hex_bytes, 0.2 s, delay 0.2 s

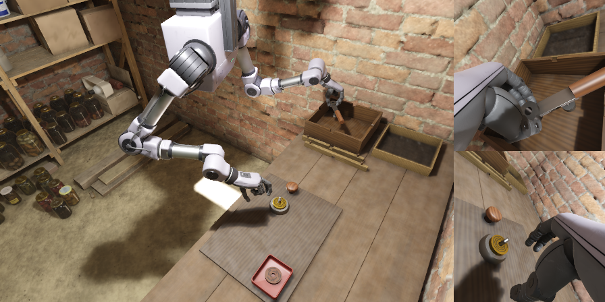R 56 844 680, 30 93 -20, 95 -26 19, 66, tips 15 6 125, 24 87 125, 5 87 126, -11 40 66, -27 38 59. L 489 794 1214, 1 100 -6, -100 1 -7, 22, tips 15 -28 124, 22 -65 124, 5 -65 124, -12 -43 56, -28 -40 51. Base. Camera 982, -5 66 75, 100 8 0

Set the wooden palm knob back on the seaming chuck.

8008008008008008004F5800800800800800800800800800800800800800800800800800800800800800EBA8008008008008008008008008008008008008008008006985E369E
